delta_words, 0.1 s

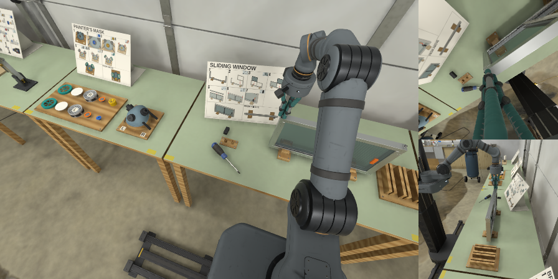R 309 632 570, 0 100 1, 97 0 -24, 8. Base. Camera 880, 0 82 57, 100 0 0

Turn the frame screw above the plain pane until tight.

R left 1 near 1 cw 29 close 8 B500500500
